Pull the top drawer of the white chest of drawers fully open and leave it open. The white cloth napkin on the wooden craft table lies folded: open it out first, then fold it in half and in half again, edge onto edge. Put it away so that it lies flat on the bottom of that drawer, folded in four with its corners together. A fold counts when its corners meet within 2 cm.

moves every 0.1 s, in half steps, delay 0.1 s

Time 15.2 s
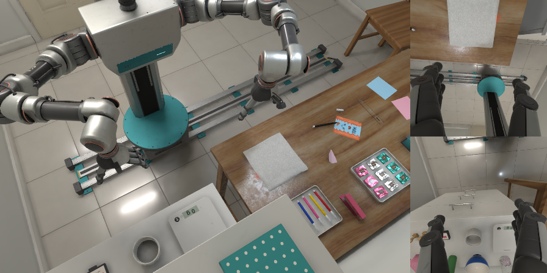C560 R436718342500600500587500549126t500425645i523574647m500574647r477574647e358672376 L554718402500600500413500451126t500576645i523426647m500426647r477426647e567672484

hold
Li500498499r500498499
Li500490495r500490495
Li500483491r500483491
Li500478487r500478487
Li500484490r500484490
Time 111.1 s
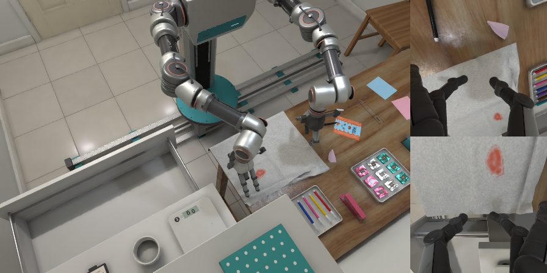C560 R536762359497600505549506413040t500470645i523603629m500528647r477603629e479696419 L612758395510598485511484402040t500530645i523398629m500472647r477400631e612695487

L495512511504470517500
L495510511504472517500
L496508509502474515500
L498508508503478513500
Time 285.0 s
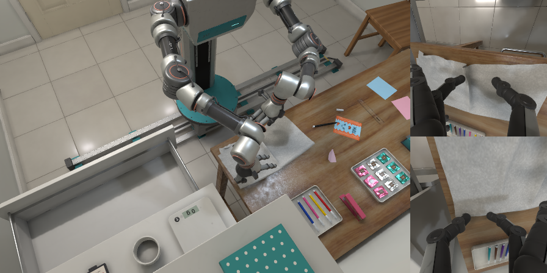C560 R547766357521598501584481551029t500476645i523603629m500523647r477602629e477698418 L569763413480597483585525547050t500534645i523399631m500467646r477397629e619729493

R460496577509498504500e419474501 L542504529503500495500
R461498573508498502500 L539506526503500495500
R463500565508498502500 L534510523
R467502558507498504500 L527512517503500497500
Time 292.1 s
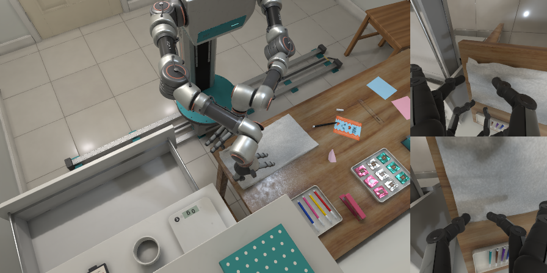C560 R547767357521598503585481549030t500475645i523603629m500523647r477602629e477699418 L530765389486591461587530539050t500535645i523399630m500467646r477397629e585723481

L485506486
L478506497500504500500e484470496
L481506495e489442495
L501500488498498500500e493444494
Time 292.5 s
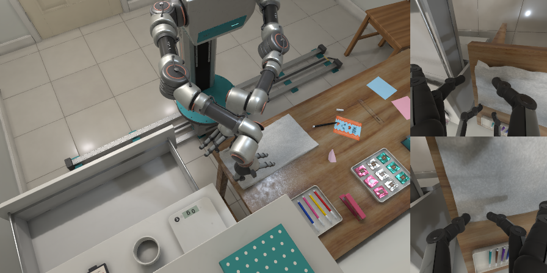C560 R547767357521598503585481549030t500475645i523603629m500523647r477602629e477699418 L524766387485591462588530537050t500535645i523399630m500467646r477397629e577718480

L511496490e499470496
hold
hold
hold
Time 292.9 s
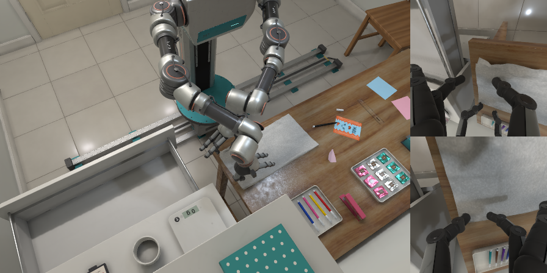C560 R547767357521598503585481549030t500475645i523603629m500523647r477602629e477699418 L526766385486591461587530538050t500535645i523399630m500467646r477397629e576710479

R501508502 L500500500
R503518503
R503522503
R503520503
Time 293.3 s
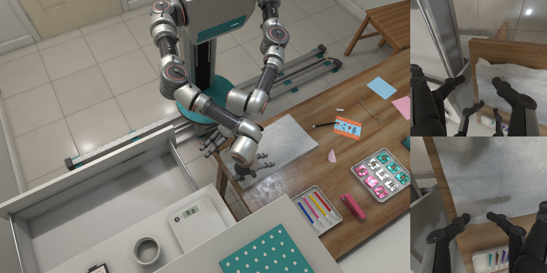C560 R547769358521598503585481549030t500475645i523603629m500523647r477602629e477700418 L526766385486591461587530538050t500535645i523399630m500467646r477397629e576710479

R501518502
R500516502
R500510500
R500504498
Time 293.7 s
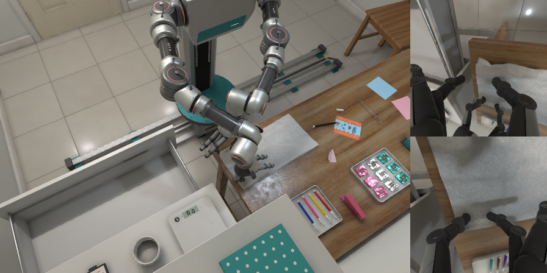C560 R548773358521598502585481549029t500476645i523603629m500523647r477602629e477702418 L526766385486591461587530538050t500535645i523399630m500467646r477397629e576710479

hold
R503504497
hold
R500504498t500499501
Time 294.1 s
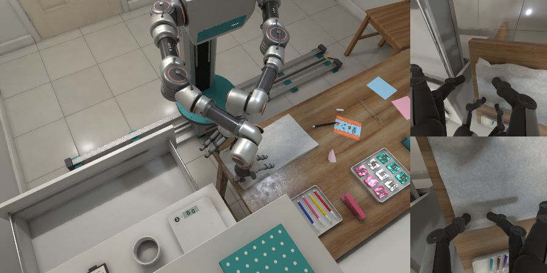C560 R548773358521598502585481549029t500476644i523603629m500523647r477602629e478702418 L526766385486591461587530538050t500535645i523399630m500467646r477397629e576710479

R501504496
Rt500498501
R501504496499500498500
hold
